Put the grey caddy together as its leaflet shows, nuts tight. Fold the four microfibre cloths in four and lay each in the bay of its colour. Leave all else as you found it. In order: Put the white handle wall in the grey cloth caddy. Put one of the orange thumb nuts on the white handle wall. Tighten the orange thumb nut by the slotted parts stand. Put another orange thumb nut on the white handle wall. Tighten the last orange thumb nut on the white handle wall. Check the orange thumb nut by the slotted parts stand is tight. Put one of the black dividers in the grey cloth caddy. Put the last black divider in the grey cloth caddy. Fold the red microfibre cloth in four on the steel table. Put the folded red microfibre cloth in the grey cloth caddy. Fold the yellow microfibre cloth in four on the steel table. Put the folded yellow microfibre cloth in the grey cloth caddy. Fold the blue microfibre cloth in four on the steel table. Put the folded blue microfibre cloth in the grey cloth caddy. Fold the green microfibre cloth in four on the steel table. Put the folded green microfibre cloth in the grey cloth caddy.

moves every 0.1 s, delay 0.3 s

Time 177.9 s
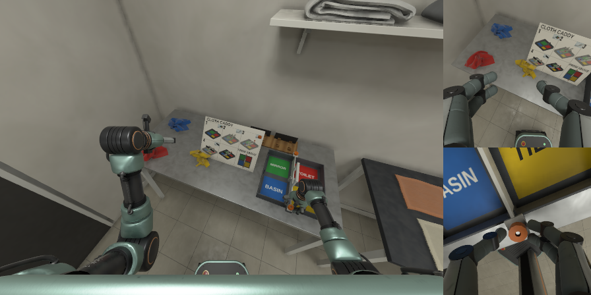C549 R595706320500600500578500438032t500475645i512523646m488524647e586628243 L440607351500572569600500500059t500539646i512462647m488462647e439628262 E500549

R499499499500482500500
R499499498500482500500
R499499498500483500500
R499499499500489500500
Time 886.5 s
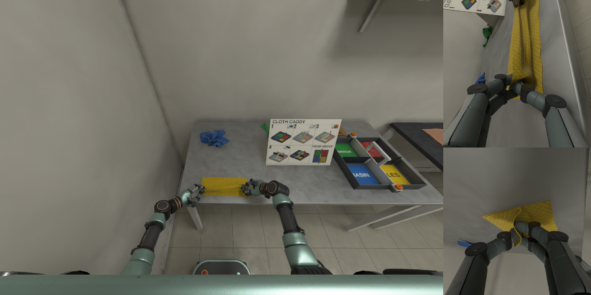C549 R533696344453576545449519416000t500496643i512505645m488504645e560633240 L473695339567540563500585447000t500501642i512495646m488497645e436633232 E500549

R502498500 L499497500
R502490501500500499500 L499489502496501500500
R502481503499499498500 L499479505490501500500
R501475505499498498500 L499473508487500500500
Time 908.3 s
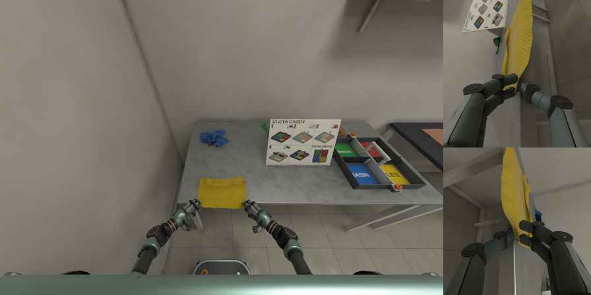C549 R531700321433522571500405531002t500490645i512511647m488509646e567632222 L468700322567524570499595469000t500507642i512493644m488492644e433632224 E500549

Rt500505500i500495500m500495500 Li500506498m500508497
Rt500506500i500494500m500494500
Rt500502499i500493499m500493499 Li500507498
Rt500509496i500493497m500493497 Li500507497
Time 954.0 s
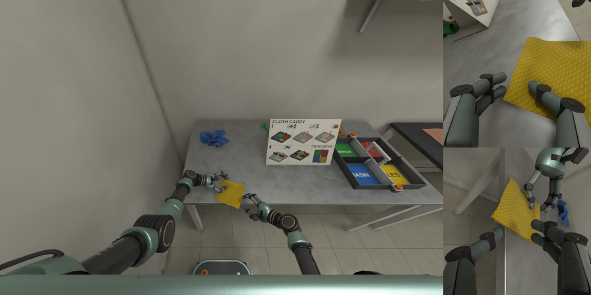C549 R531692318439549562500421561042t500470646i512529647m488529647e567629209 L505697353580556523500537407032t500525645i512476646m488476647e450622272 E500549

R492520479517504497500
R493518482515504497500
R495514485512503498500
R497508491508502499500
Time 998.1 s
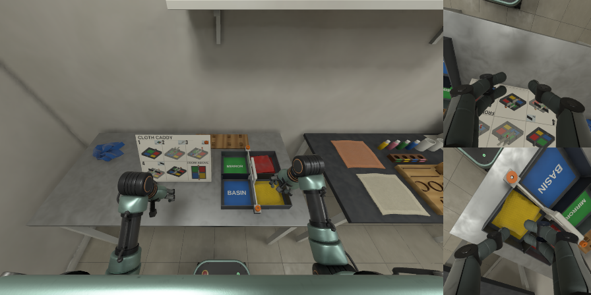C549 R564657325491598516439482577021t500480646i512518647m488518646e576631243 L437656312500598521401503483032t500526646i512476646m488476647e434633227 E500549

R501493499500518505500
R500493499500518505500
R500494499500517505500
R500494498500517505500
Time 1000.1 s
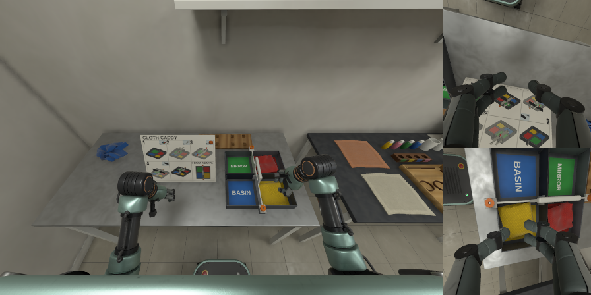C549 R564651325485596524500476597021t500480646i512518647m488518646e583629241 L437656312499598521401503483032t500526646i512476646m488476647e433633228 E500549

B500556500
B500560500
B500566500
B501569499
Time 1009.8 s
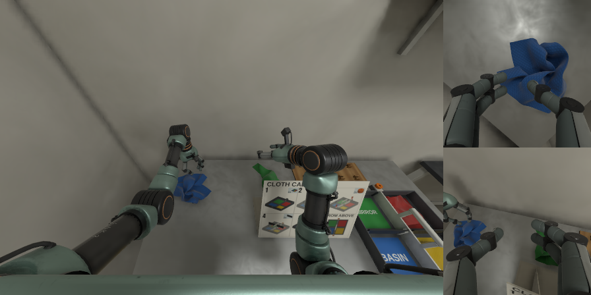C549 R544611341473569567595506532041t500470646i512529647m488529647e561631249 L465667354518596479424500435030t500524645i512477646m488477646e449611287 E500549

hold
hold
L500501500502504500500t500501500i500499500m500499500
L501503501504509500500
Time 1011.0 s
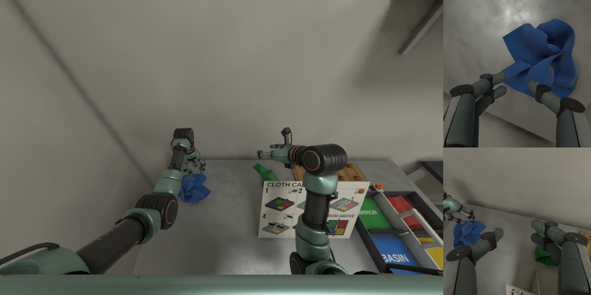C549 R544611341473569568595506532041t500470646i512529647m488529647e561631249 L465671355510599487406505466031t500525645i512476646m488476647e452614283 E500549

L501507500507517501500
L501507500507517501500
L501506501507517501500
L501507501507518501500
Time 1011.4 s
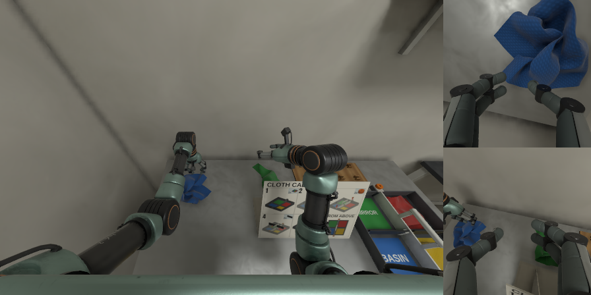C549 R544611341473569567595506532041t500470646i512529647m488529647e561631249 L466675356507600495401507490031t500525645i512476646m488476647e454616280 E500549

L501507501507518501500
L501507501507517501500
L501506501507517500500
L500507501507517500500
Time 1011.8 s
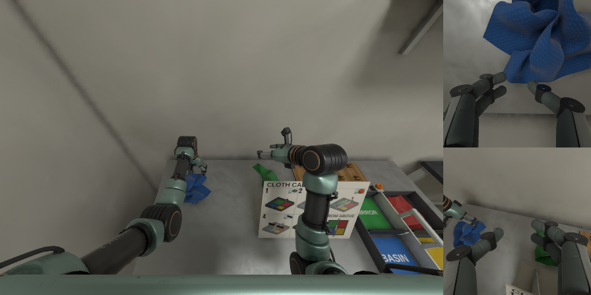C549 R544611341473569567595506532041t500470646i512529647m488529647e561631249 L466678357506600503401505516031t500525645i512476646m488476647e455618276 E500549

L500508501507516501500
L501510501506515501500
L504517502504510500500
L505521504
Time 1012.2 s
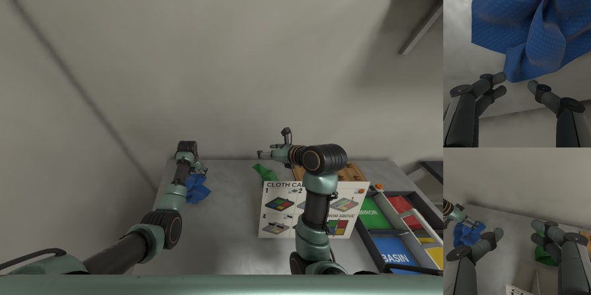C549 R544611341473569567595506532041t500470646i512529647m488529647e561631249 L466681359506599511408502540031t500525645i512476646m488476647e456621273 E500549

L503515503
L501505501
hold
hold
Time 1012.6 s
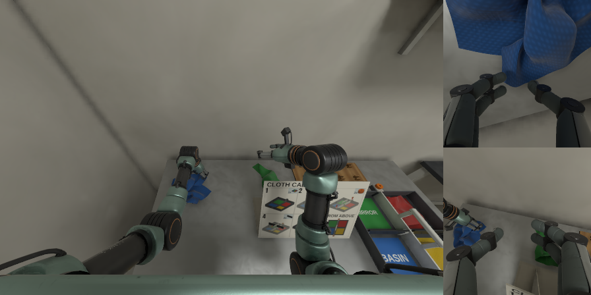C549 R544611341473569567595506532041t500470646i512529647m488529647e561631249 L468688360508599514412500548031t500525645i512476646m488476647e455620274 E500549

hold
hold
L499503499
L499507500
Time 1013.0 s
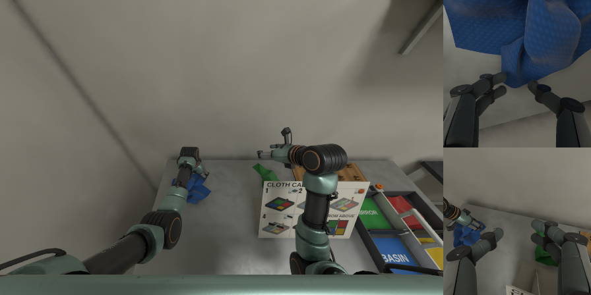C549 R544611341473569568595506532041t500470646i512529647m488529647e561631249 L468688360508599514412500548031t500525645i512476646m488476647e456620273 E500549

L499509500
L499510499
L499510499
L500508499
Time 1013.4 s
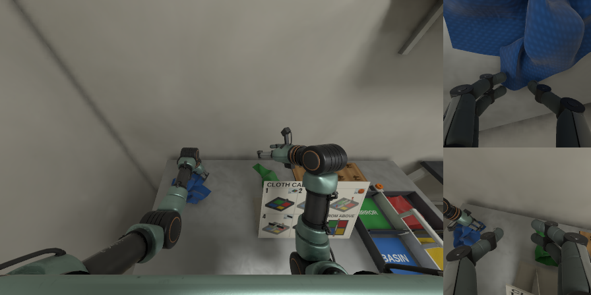C549 R544611341473569567595506532041t500470646i512529647m488529647e561631249 L468691360507599514412500548031t500525645i512476646m488476647e455620274 E500549

L500505499
L500502499500499500500
Li500499501
hold
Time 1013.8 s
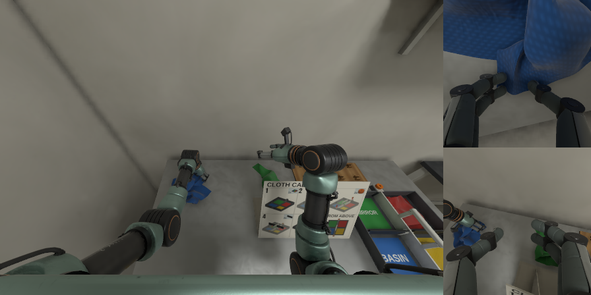C549 R544611341473569568595506532041t500470646i512529647m488529647e561631249 L468694361508599514412500548031t500525645i512477646m488476647e455619275 E500549

L499501498t500496500i500502501m500504500
L499501498t500495500i500503501m500505500
Li500504501
Lt500495500i500504500m500505500
Lt500495500i500504500m500505500
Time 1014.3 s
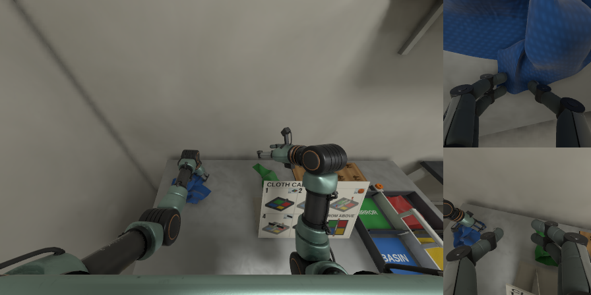C549 R544611341473569568595506532041t500470646i512529647m488529647e561631250 L468694361508599514412500547028t500523645i512478646m488478647e454619275 E500549

Li500504500m500505500
Lt500495500i500503501m500505500
Lt500496500i500503501m500505500
Lt500496500i500503501m500505500
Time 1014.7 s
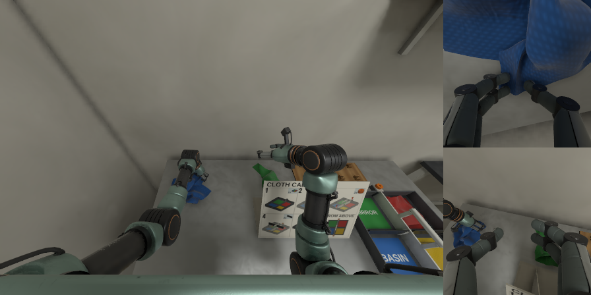C549 R544611341473569568595506532041t500470646i512529647m488529647e561631250 L468694361508599514412500547017t500517645i512483646m488484647e454619275 E500549

Lt500496500i500504501m500505500
Lt500496500i500504501m500505500
Lt500495500i500504501m500505500
Lt500495500i500504501m500505500
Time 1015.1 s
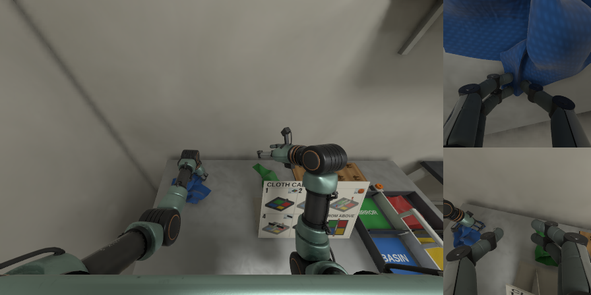C549 R544611341473569568595506532041t500470646i512529647m488529647e561631250 L468694361508599514412500547007t500512645i512487646m488489647e454619275 E500549

Lt500495500i500504501m500506500
Lt500495500i500504501m500506500
Lt500499499i500505500m500507499
Lt500495498i500503499m500506498
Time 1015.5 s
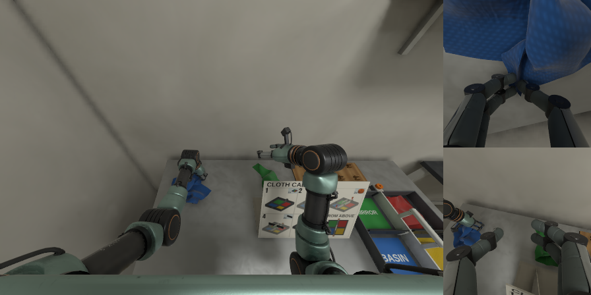C549 R544611341473569568595506532041t500470646i512529647m488529647e561631250 L468694361507599514412500547000t500508646i512493647m488493648e454619275 E500549

Lt500490496i500505498m500509496
Lt500487495i500506497m500510495
hold
hold
Lt500483492i500511495m500514493
Lt500476487i500516492m500519490
Lt500476486i500517492m500520489
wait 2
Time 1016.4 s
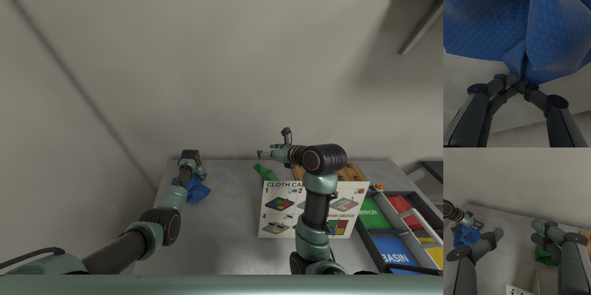C549 R544611341473569568595506532041t500470646i512529647m488529647e561631250 L468694361507599514412500547000t500508647i512494647m488495648e454619275 E500549

L498496497
L497491496500501500500
L497487496
L498485496
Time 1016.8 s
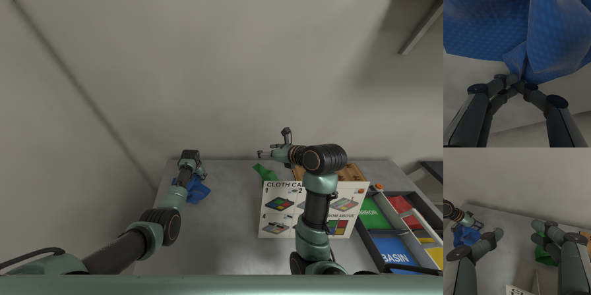C549 R544611341473569568595506532041t500470646i512529647m488529647e561631250 L468694360507599514412500547000t500507646i512495646m488495648e454620275 E500549

L498485497
L498486497
L498491498
hold
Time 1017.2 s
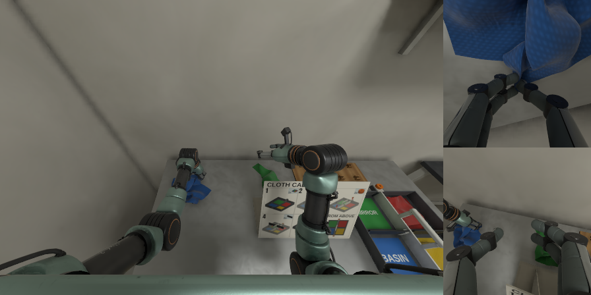C549 R544611341473569568595506532041t500470646i512529647m488529647e561631249 L467689359508599514412500547000t500507646i512495646m488495648e455621272 E500549

hold
hold
L498497498499497497500
L496496497498494494500
L493495496496490491500
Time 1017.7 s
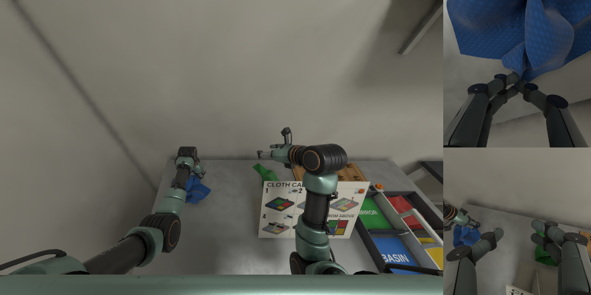C549 R544611341473569567595506532041t500470646i512529647m488529647e561631249 L466687359508599514412500547000t500507646i512495646m488495648e455621272 E500549

L491494495496488489500
L491493494496487488500
L492494494496487488500
L492494494495487488500
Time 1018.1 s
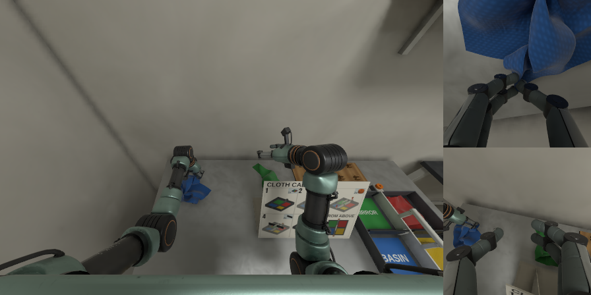C549 R544611341473569567595506532041t500470646i512529647m488529647e561631249 L464685358517598511407512536000t500507646i512495646m488495648e450622272 E500549

L492494494496488488500
L492494494496488488500
L492494494496488488500
L492494494496487489500
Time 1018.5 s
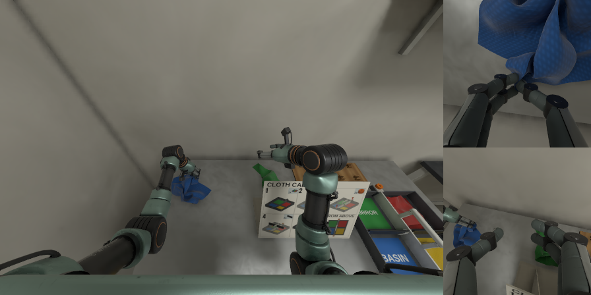C549 R544611341473569567595506532041t500470646i512529647m488529647e561631249 L461683356531594510406529517000t500507646i512495646m488495648e442624270 E500549

L492495494496487488500
L492494494496487488500
L492494494496487488500
L492494494496488488500
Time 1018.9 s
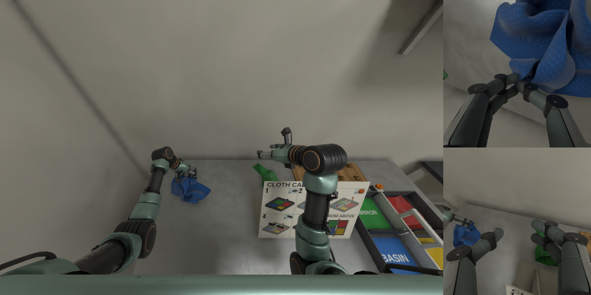C549 R544611341473569567595506532041t500470646i512529647m488529647e562631249 L459681354544589511411545499000t500507646i512495646m488496648e435625267 E500549

L492494494496488488500
L492494493495487488500
L493494493496487488500
L492495493496487488500
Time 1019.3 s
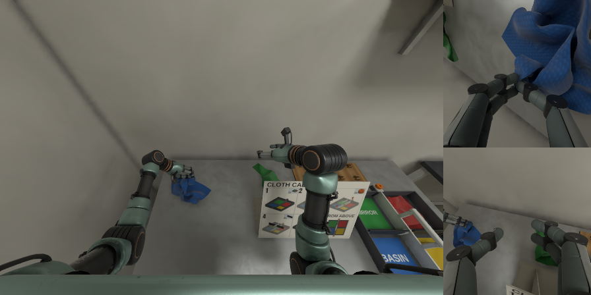C549 R544611341473569567595506532041t500470646i512529647m488529647e562631249 L456678352556581515421558481000t500507646i512495646m488496647e427626263 E500549

L493495494496488489500
L494495495496490490500
L496496496498492492500
L498498497
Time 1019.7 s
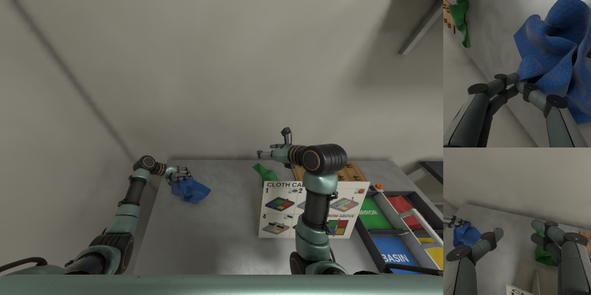C549 R544611341473569567595506532041t500470646i512529647m488529647e562631249 L453676350565573521435567465000t500507646i512495646m488496647e422626259 E500549

hold
L500498499500500500500
hold
hold
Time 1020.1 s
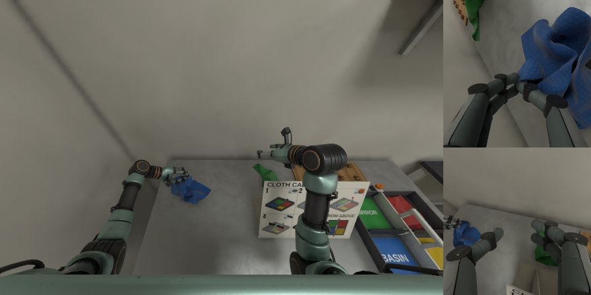C549 R544611341473569568595506532041t500470646i512529647m488529647e562631250 L452675349569568525445572458000t500506646i512495646m488496647e418627255 E500549

L502500500 B500500501
L504500501 B500500503
L507499502500501500500 B499501505
L509498503500502500500 B499501508
L512499504500502500500 B498502511
L514499505500502500500 B498502513
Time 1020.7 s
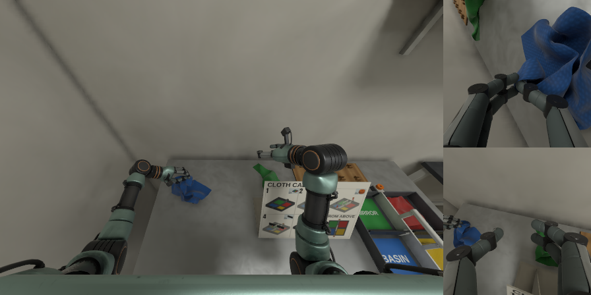C549 R544611341473569567595506532041t500470646i512529647m488529647e562631249 L453675349569568525444572458000t500506646i512495646m488496647e419627256 E500549

L517499506500503500500 B498502515
L518498506500504500500 B498502517
L520499507500504500500 B497502519
L523499508500504500500 B497503520
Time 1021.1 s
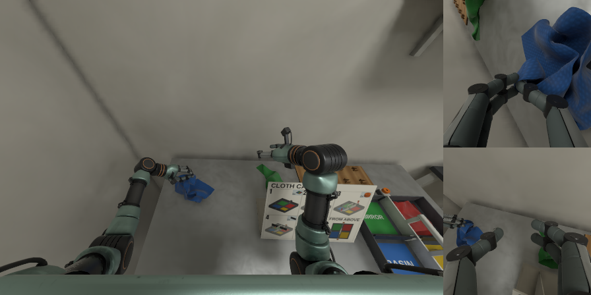C549 R544611341473569568595506532041t500470646i512529647m488529647e562631250 L459675352570568522443572460000t500506646i512495646m488496647e424627260 E500549

L524499507500504500500 B497503521
L525498507500504500500 B497503523
L526499507500505500500 B496503524
L527499507501505501500 B496503525
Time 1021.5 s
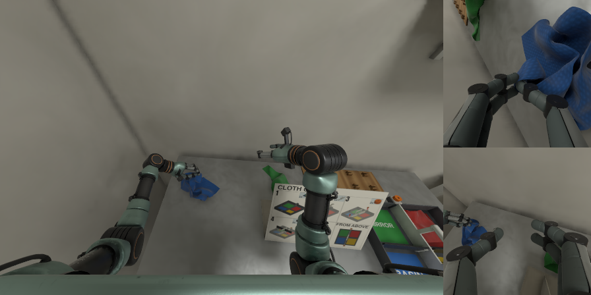C549 R544611341473569568595506532041t500470646i512529647m488529647e561631249 L468675355571568518441572463000t500506646i512495646m488496647e430625266 E500549

L528499507501505501500 B496503525
L528499506500505500500 B497503525
L529498506500505500500 B497504525
L527499505500505500500 B497504525
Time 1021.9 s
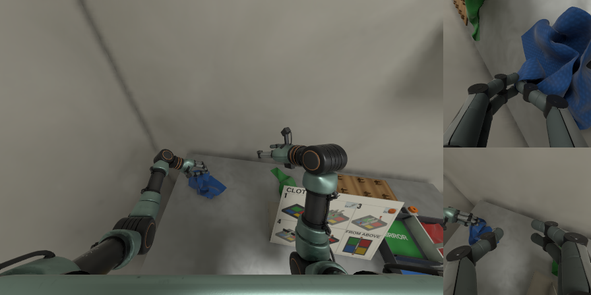C549 R544611341473569567595506532041t500470646i512529647m488529647e562631249 L477675358572568514438572467000t500506646i512495646m488496647e437624271 E500549

L526499504500504500500 B496503524
L525498503500504500500 B496503523
L525498503500504500500 B497503522
L524498502500504500500 B497503521
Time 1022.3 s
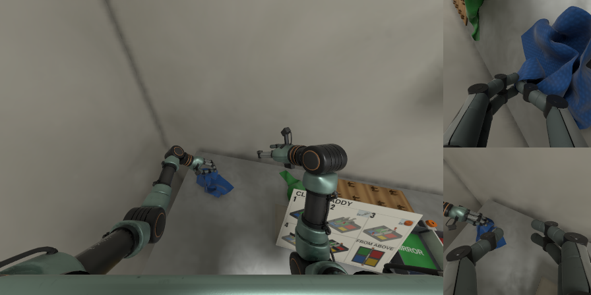C549 R544611341473569567595506532041t500470646i512529647m488529647e561631249 L490675360573568508436572472000t500506646i512495646m488496647e445619277 E500549

L521499503500504500500 B497502519
L519499502500503500500 B498502517
L517499501500503500500 B498502515
L514499500 B498502512
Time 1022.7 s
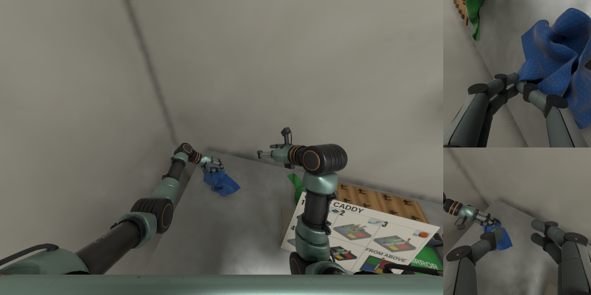C549 R544611341473569567595506532041t500470646i512529647m488529647e561631249 L499675362573568504435572475000t500506646i512495646m488496647e450614283 E500549

L511498500501502500500 B498501510
L508498498 B499501508
L506498499500501500500 B500501505
hold
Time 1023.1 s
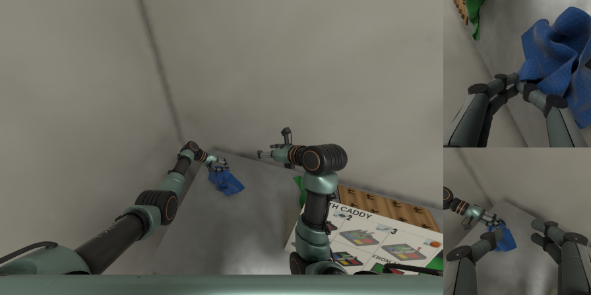C549 R544611341473569567595506532041t500470646i512529647m488529647e562631249 L505675363573568501434572477000t500506646i512495646m488496647e452611286 E500549

hold
hold
hold
hold
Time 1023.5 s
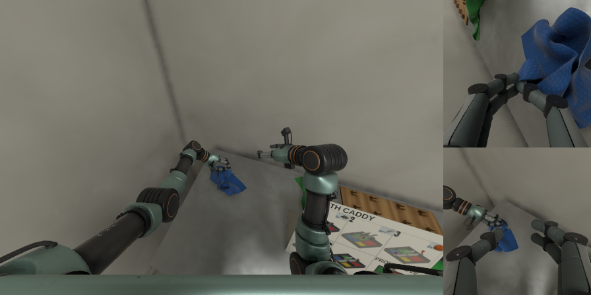C549 R544611341473569567595506532041t500470646i512529647m488529647e561631249 L507675363573568501434572478000t500506646i512495646m488496647e453610287 E500549

R500508500496503501500
R501518503492506502500
R501527505488508503500
R502531506487509504500
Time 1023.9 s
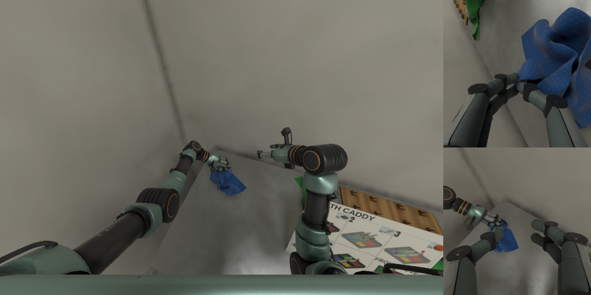C549 R544612341473570567595507530041t500470646i512529647m488529647e561631249 L507675363573568501434572478000t500506646i512495646m488496647e453610288 E500549

R503533506486510504500
R504535506485511504500
R503534506485510504500
R502535506485510504500
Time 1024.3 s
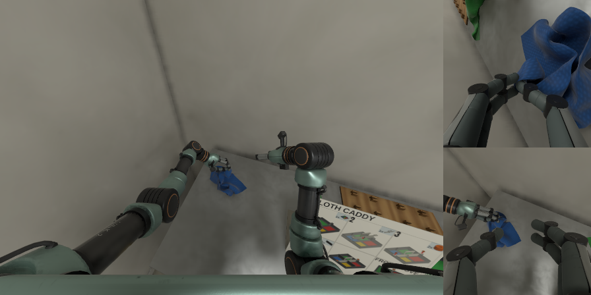C549 R545625343477580556597517516041t500470646i512529647m488529647e558631250 L507675363573568501434572478000t500506646i512495646m488496647e453610287 E500549

R503534507485510504500
R503534506485511504500
R503533506485511503500
R501533506486510503500
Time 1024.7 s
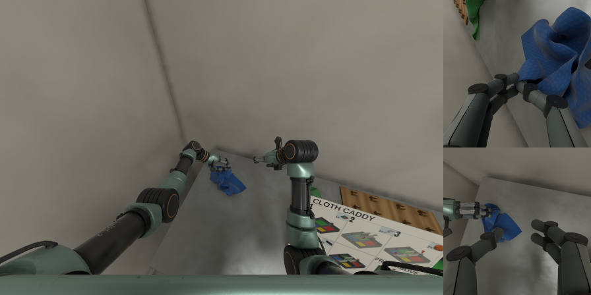C549 R546640346479589541597524498041t500470646i512529647m488529647e558630254 L507675363573568501434572478000t500506646i512495646m488496647e453610287 E500549

R496528504486511502500
R491524502486512501500
R487520501486512499500
R486521500486512499500
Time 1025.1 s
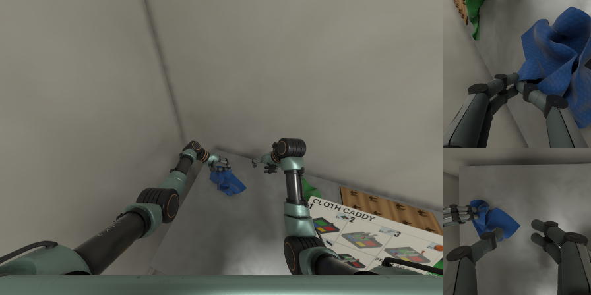C549 R547654348480595524594525477041t500470646i512529647m488529647e558628260 L507675363573568501434572478000t500506646i512495646m488496647e453610287 E500549

R486521500486512499500
R487521500487512499500
R488521501487512499500
R487522500486512499500
